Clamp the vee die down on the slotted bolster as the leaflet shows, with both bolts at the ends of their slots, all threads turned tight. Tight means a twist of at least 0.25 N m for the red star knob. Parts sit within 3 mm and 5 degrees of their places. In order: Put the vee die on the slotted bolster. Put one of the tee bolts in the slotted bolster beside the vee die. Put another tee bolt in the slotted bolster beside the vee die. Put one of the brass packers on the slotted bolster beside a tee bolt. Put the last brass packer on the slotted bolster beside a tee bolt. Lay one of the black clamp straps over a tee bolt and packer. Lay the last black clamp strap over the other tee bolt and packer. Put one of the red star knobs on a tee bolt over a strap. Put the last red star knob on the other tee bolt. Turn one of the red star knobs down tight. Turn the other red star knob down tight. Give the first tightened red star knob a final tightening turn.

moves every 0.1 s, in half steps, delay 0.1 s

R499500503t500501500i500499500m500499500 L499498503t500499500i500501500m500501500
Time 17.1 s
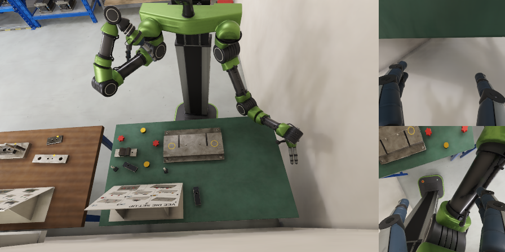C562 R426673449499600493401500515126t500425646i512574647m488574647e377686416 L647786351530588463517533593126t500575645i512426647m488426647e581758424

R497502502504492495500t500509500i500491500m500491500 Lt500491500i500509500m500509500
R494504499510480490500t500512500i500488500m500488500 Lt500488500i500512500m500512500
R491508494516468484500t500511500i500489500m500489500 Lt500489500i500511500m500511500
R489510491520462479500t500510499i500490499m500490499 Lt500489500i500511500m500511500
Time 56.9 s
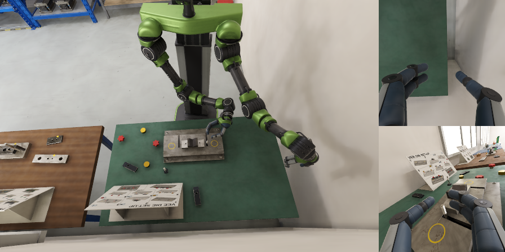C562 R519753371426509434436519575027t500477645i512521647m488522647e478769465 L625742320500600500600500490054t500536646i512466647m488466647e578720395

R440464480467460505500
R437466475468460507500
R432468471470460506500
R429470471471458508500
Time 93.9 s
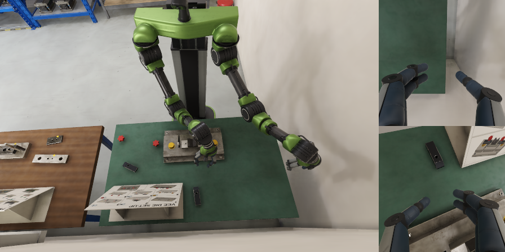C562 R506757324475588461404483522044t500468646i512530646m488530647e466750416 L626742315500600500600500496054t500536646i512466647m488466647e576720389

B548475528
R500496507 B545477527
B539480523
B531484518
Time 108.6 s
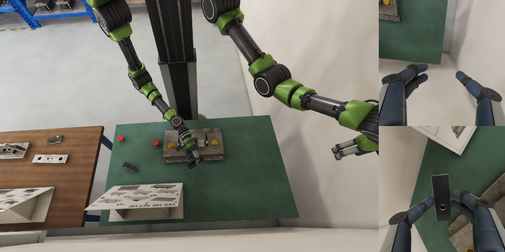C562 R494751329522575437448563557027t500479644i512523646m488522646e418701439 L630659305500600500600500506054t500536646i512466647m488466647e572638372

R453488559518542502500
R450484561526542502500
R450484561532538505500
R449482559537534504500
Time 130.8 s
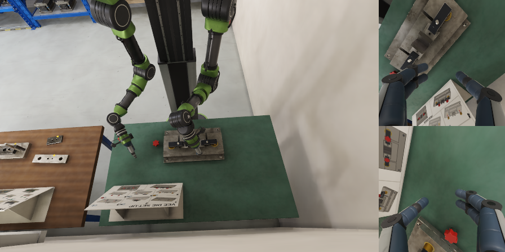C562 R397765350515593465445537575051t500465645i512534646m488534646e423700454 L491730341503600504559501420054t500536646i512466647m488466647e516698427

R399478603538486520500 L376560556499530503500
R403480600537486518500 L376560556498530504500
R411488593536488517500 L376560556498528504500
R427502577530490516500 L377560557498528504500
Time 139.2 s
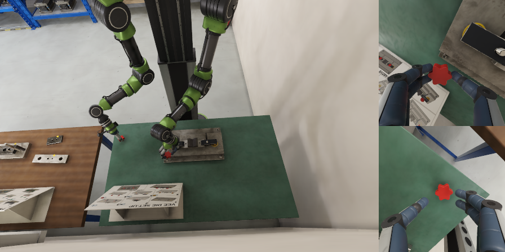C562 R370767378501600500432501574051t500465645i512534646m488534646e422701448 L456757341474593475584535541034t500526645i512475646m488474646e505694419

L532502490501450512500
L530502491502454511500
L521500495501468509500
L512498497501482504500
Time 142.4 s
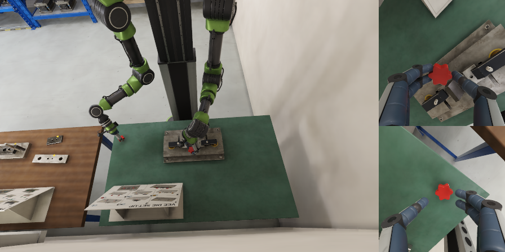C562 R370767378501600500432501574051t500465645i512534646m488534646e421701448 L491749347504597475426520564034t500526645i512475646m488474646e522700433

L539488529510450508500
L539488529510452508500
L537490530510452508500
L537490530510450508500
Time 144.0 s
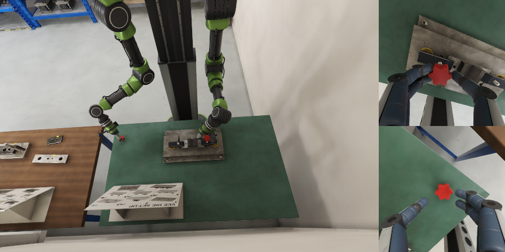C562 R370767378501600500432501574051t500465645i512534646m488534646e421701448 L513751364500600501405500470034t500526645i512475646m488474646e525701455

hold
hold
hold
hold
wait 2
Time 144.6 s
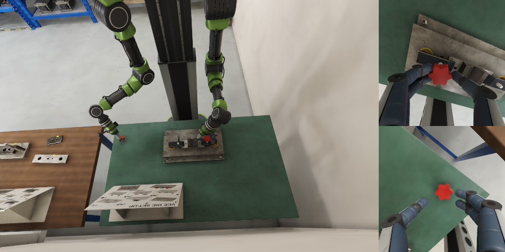C562 R370767378501600500432500574051t500465645i512534646m488534646e421701448 L513753364500600500405500470034t500526645i512475646m488474646e525701455

hold
L501500502
L503504501
L504506499
L504510499
L503510501
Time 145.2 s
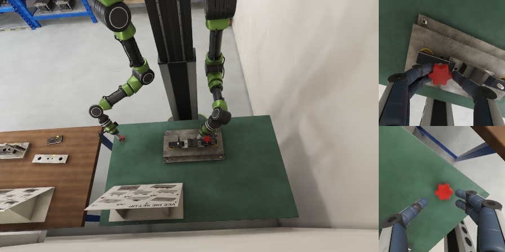C562 R370767378501600500432500574051t500465645i512534646m488534646e421701448 L513754364500600501405500470034t500526645i512475646m488474646e525701455

L501512502
L499512503
L499512503t500488497i500511497m500512496
L499512503
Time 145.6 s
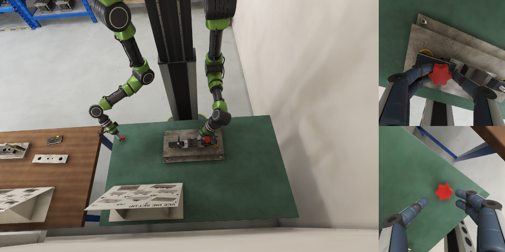C562 R370767378501600500432500574051t500465645i512534646m488534646e421701448 L513756364500600500405500470034t500526645i512475646m488474646e525701455

L501512502
L501510502
hold
hold
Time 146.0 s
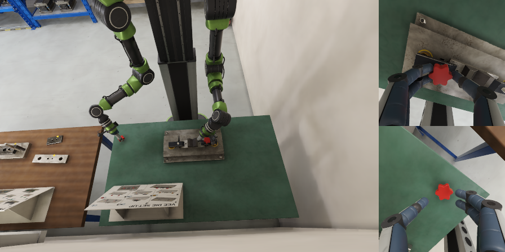C562 R370767378501600500432501574051t500465645i512534646m488534646e421701448 L513758364500600500405500470034t500526645i512475646m488475646e525701455

L501498502
hold
hold
hold
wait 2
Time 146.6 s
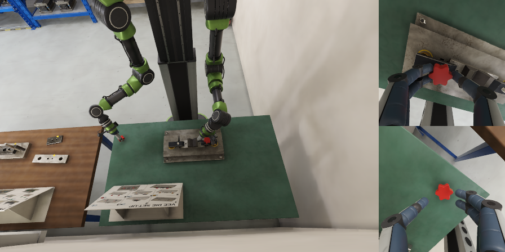C562 R370767378501600500432500574051t500465645i512534646m488534646e421701448 L513757363500600500405500470034t500526645i512475646m488475646e525701455

R501514504
R501530504
R501542504501502502500
R501546504
R499542503
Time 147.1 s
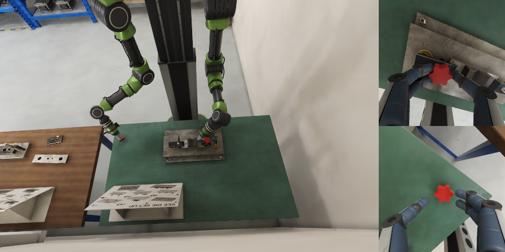C562 R370770378501600500432500574051t500465645i512534646m488534646e421701448 L513757363500600500405500470034t500526645i512475646m488475646e525701455

R499534503
R499520503
hold
hold
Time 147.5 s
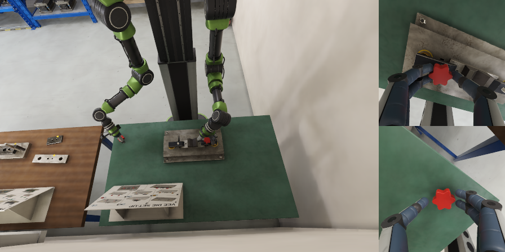C562 R370776378500600501433500574051t500465645i512534646m488534646e420701447 L513757363500600500405500470034t500526645i512475646m488475646e525701455

R501500502
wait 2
Rt500508500i500492500m500492500
Rt500511500i500489500m500488500
R500498500t500511500i500489500m500488500
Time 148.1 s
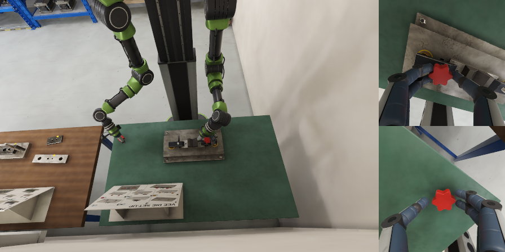C562 R370777378500600501433500574049t500466645i512533646m488533646e420701447 L513757363500600500405500470034t500526645i512475646m488475646e525701455

Rt500501500i500499500m500499500
Rt500504499i500498499m500497499
Rt500510497i500494498m500493498
Rt500512496i500491497m500491497
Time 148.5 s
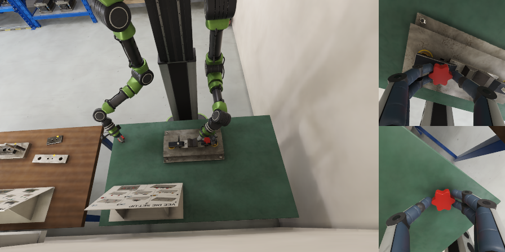C562 R370777378500600500433500574037t500472645i512527646m488527647e420701447 L513757363500600500405500470034t500526645i512475646m488475646e525701455

Rt500514496i500489498m500489497
hold
Rt500512497m500489497
Ri500489497
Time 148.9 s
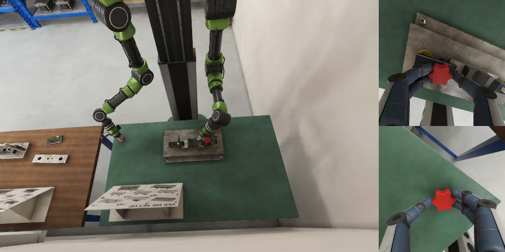C562 R370777378500600500433500574034t500475644i512526646m488526646e420701447 L513757363500600500405500470034t500526645i512475646m488475646e525701455

hold
hold
hold
R499486503
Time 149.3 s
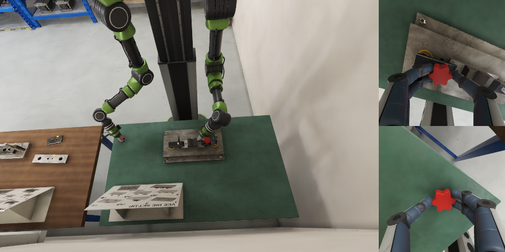C562 R370777378500600500433500574034t500474645i512525646m488526646e420701447 L513757363500600500405500470034t500526645i512475646m488475646e525701455

R498466504
R512442499500496500500
R539422493500488500500
R571418483500476500500
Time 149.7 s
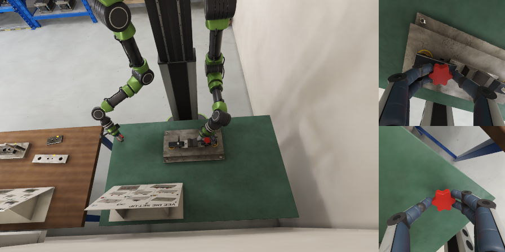C562 R370771378500600500432500573034t500474645i512525646m488526646e421701447 L513757363500600500405500470034t500526645i512475646m488475646e525701455

R598428477502466499500
R616442474501460497500
R626454472501458497500
R632460473501456497500
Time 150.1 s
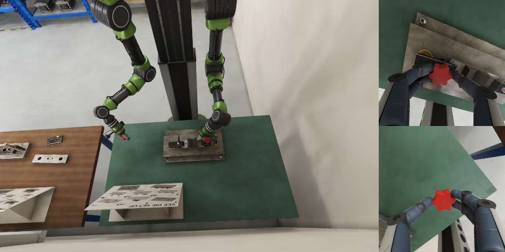C562 R386760374500600501420499560034t500474645i512525646m488526646e423700452 L513757363500600500405500470034t500526645i512475646m488475646e525701455

R633464475501454497500
R635468478501454497500
R636470480501454497500
R637472481501454497500
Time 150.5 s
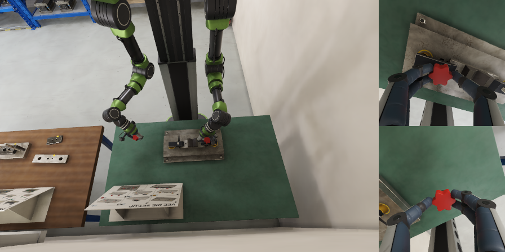C562 R407754369499600502408499538034t500474645i512525646m488526646e421700456 L513757363500600500405500470034t500526645i512475646m488475646e525701455

R637472481499456496500
R638472483498456497500
R638472483498456497500
R638474486499456498500
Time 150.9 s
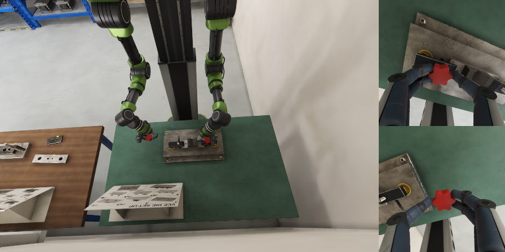C562 R429750366500600501401499514034t500474645i512525646m488526646e417700454 L513757363500600500405500470034t500526645i512475646m488475646e525701455

R638476486499456498500
R639480487499456498500
R639484487499456498500
R631496490501460497500
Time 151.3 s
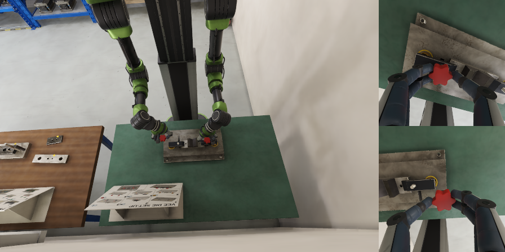C562 R451746364499600500401499489034t500474645i512525646m488526646e415701446 L513757363500600500405500470034t500526645i512475646m488475646e525701455

R616512493501464497500
R587528496501474497500
R549538498
R520536501
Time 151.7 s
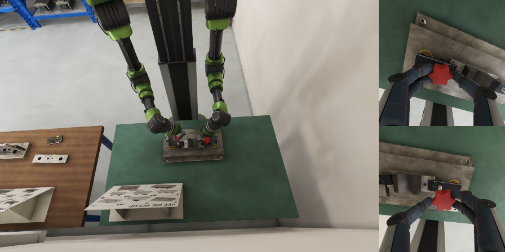C562 R469749362499600501404499471034t500474645i512525646m488526646e418701437 L513757363500600500405500470034t500526645i512475646m488475646e525701455

R504524502499498498500
hold
hold
hold
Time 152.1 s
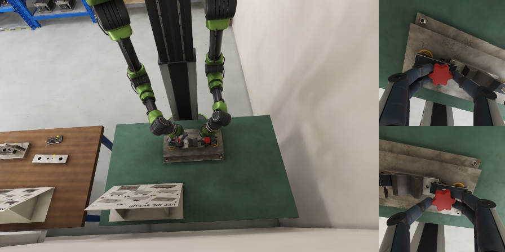C562 R470753362500600500405500470034t500474645i512525646m488526646e419701436 L513757364500600500405500470034t500526645i512475646m488475646e525701455

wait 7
R498500501
R497504502498502501500
R497508502
R497510502
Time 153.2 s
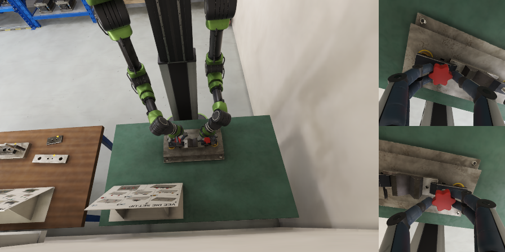C562 R470753362500600500405500470034t500474645i512525646m488526646e419701436 L513757363500600500405500470034t500526645i512475646m488475646e525701455

R498512501
R498512501
R499512503
R499512503
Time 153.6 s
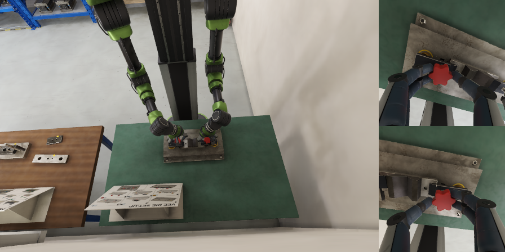C562 R469755362499600500404499470034t500474645i512525646m488526646e418701436 L513757364500600500405500470034t500526645i512475646m488475646e525701455

R499512503
R499512503
R501508502
hold
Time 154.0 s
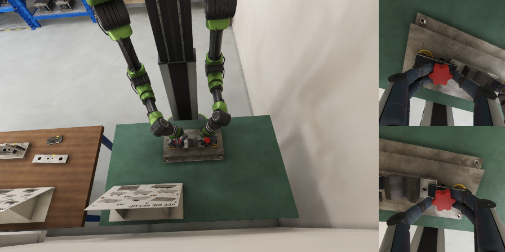C562 R469757362499600500404499470034t500474645i512525646m488526646e418701436 L513757363500600500405500470034t500526645i512475646m488475646e525701455

R499498503
hold
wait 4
R496498498 L503498501
R495498496502506499500 L504498499500506500500t500488497m500510498
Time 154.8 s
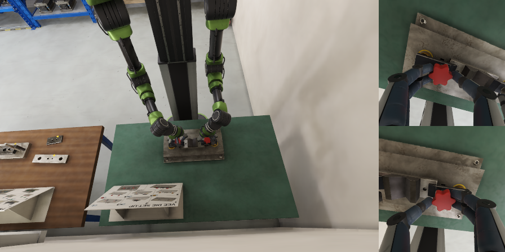C562 R469757362499600500404499470034t500474645i512525646m488526646e418701436 L513757363500600500405500470034t500526645i512475646m488475646e525701455

R495500496502540499500 L504498499500538500500
R496500498500580500500t500511497i500490497m500491498 L503498501500574500500
R496500501500612500500 L502498499500604500500t500489497i500509497
R496500501500628500500 L500498500500610500500m500509498
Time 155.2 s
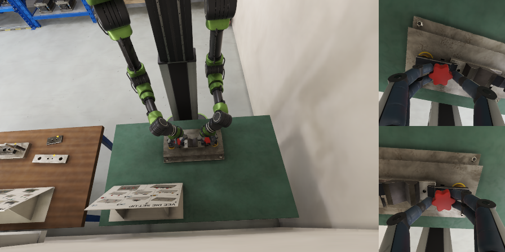C562 R469757362500600501401500487034t500474645i512525646m488525646e417701438 L514757363500600500401500486034t500527645i512476646m488475646e526701452

R498500501500634500500i500491498m500492498 L500498500500584500500i500508498m500508498
R498500501497628499500i500492498
R500498500496592498500
R501498502496552498500
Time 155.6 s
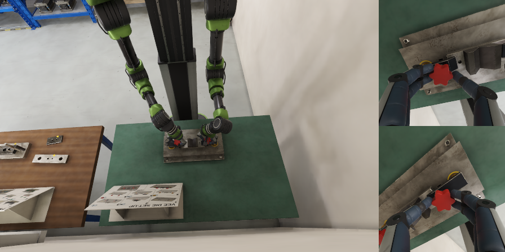C562 R469757362499600502417498555034t500474645i512525646m488525646e414701446 L514757364500600500406500534035t500527645i512476646m488476646e526701444

hold
hold
R500498500498502501500 L502498499
hold
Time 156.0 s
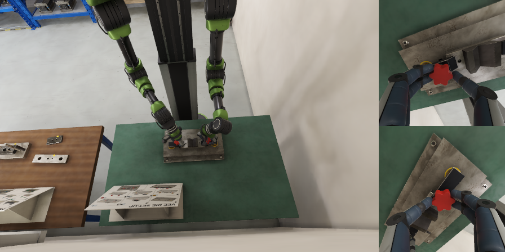C562 R469757362501600501431500572034t500474645i512525646m488525646e412701448 L514757364500600500407500536035t500527645i512476646m488476646e526701443

hold
Lt500489498i500507498
hold
Rt500508498i500493498m500494498 Lt500492498i500505498m500506498
R501500504t500503500i500498500m500498500 L501498502t500497499i500502499m500502499
R500500507500494500500t500499500i500501500m500501500 L501498504500494500500t500501500i500499500m500499500
R498500508501464502500t500498500i500502500m500502500 L501498504499464498500t500502500i500498500m500498500
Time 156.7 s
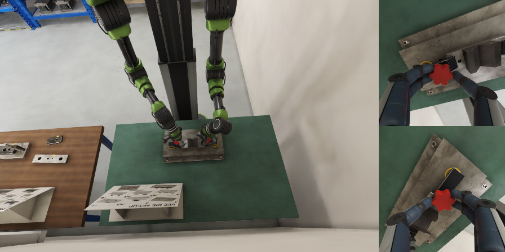C562 R469757361500600500431500573035t500474645i512525646m488526646e412701448 L514757363500600501407500536035t500528646i512476646m488476646e526701443

R497500507501428502500t500497500i500503500m500503500 L501498504499430498500t500503500i500496500m500496500
R498500504500400500500t500496500i500504500m500504500 L501500504500404500500t500504500i500495500m500495500
R501498502501386497500i500504500m500504500 L499498506498390501500i500494500m500495500
R501498502501382497500 L498498504498386501500
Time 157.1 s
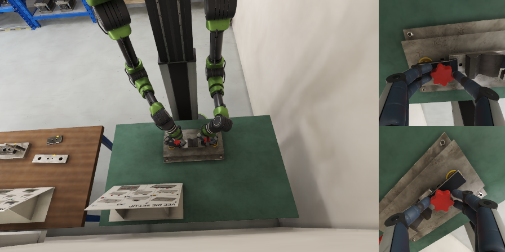C562 R468758362499600501413499549041t500470645i512528646m488529646e413701447 L514757364501600501400501507042t500531646i512472646m488472646e526701448

R502496499501380497500i500502500m500502500 L498498504498384501500i500497501m500497501
R502498499499380498500t500499500 L498498501498384501500
R502498499499380498500i500501500m500501500 L498498501497384499500m500499500
R500498500502380499500i500501500 L498498501497386499500
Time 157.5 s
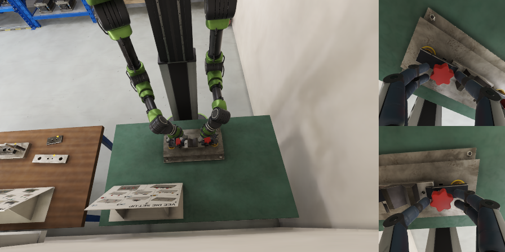C562 R469757362499600500401499485046t500468645i512531646m488531646e417701439 L514757364500600501416501446049t500533646i512468647m488468647e525700459

R501498502502386499500 L498498501497392499500
R501498502503418501500t500499500 L498498501496422501500
hold
R499498503501482502500 L498498501498482501500
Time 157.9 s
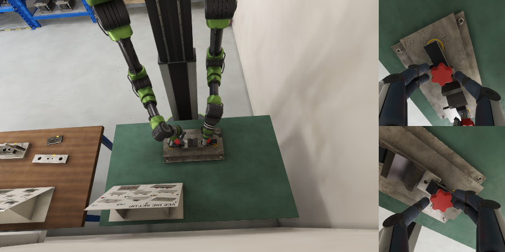C562 R469757362500600500429500430047t500467645i512532646m488532646e421700429 L514757364500600501461501408049t500533646i512468647m488468646e527699466

hold
R499498503500498500500 L498498501500498500500
hold
hold
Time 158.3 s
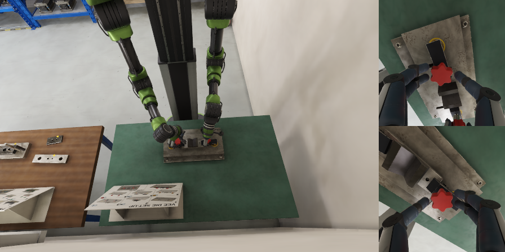C562 R469757362499600500435500424048t500467645i512532646m488532646e422699428 L514757364499600500468500405049t500533646i512468647m488468646e527699467

R499500498t500504500i500495500m500495500 Lt500495500i500506500m500505500
L500500500
R498498497499500498500t500504500 L499500498499500498500t500495500
R498498497499506498500t500504500i500496500m500495500 L499500498499506498500t500495500i500505500m500505500
R499498498499538498500t500504500i500496500 L499500498499536498500t500497499i500503499m500502500
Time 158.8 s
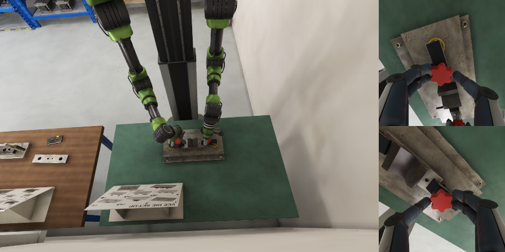C562 R469757362500600500434500424040t500470645i512528646m488528646e422699427 L514757364500600500468500405040t500529646i512472647m488472646e527699466

R500500500500574500500t500500501i500500501m500499500 L498500501502570499500t500494498i500506498m500504499
R498500501500602500500t500503499i500498499m500498499 L500498500500598500500t500490497i500509497m500507498
R499500503500614500500t500508498i500495499m500495499 L498498501500612500500t500489497i500510498m500508498
R499498503499618498500t500512497i500492498m500491498 L498498501498616501500t500491498i500508499
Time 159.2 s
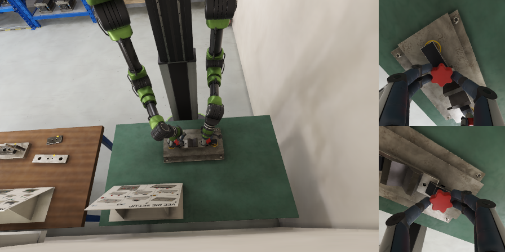C562 R469757361500600500414500448038t500471646i512526647m488526647e420700432 L514758363501600501442501419034t500526645i512475646m488474646e526700464

R499498503497620499500t500510497i500495498m500493498 L497498499498616501500t500493498i500505499
R498498501497620499500t500510497i500495498m500492498 L499496498499616503500t500494499m500506499
R498498501497620499500t500509498i500496499m500494499 L500498500501616502500
R500496500497618499500t500510497i500495499m500493498 L500498500501616502500t500493499m500507499
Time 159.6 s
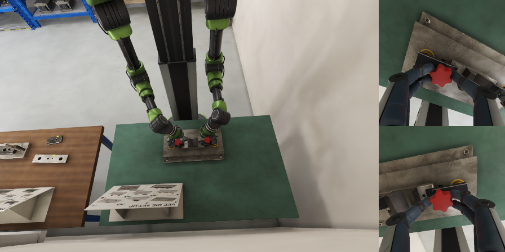C562 R469758362499600501401499512034t500473645i512523646m488525646e416701442 L514758363501600499405501470033t500525645i512476646m488475646e525701455

R500496500496612498500 L500498500501610502500t500492498i500505499m500507498
R502496499496582498500 L498498501501580502500
Rt500508498i500496499m500494499 L498498501500546500500t500493498m500506498
Rt500509498i500495499m500492499
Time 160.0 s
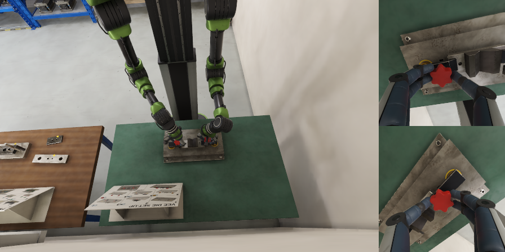C562 R469758362499600501426499567034t500473645i512524646m488525646e412701448 L514757363499600499404500529033t500525645i512477646m488475646e526701445

R500496500499506498500i500494498m500492498 Lt500495499i500502500m500504499
Rt500511497i500492498m500489497 Lt500496499m500503499
Lm500504499
Li500502499m500503499
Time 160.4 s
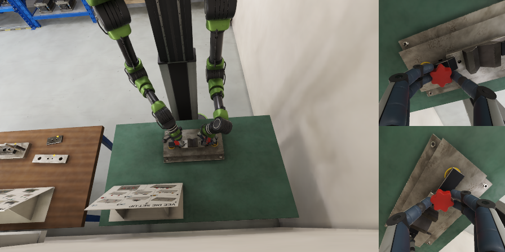C562 R469757362500600500432500573034t500474645i512524646m488526646e412701448 L514757363499600499407500537033t500525645i512476647m488475646e526701444

R499498503t500505499i500496499m500495499 L501498502502500499500t500498500i500501500m500502500
R499498506t500499500i500501500m500500501 L501498504t500499500i500499500m500501500
R500498507t500498500i500502500m500502500 Lt500501500i500498500m500499500
R502498511t500498500i500503500m500503500 L498500501502500499500t500503500i500497500m500497500
R502500513500494500500t500497500i500504500m500504500 L502500499502494499500t500504500i500496500m500496500
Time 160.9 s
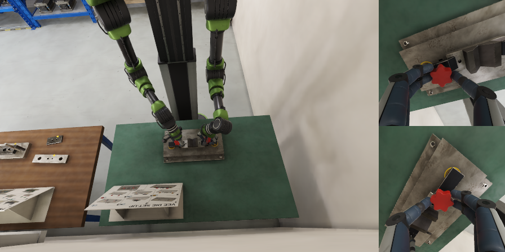C562 R469757362500600500432500573037t500472645i512525646m488527647e412701449 L514757363500600500407500537035t500526645i512475647m488474647e526701443

R495500518500484500500t500496500i500505500m500505500 L509500496502486499500t500506500i500493500m500494500
R483500514500476500500i500505500 L520498501500476500500m500496500
R471500508500470500500 L527498511500470500500
R462500497500468500500 L531498525500468500500
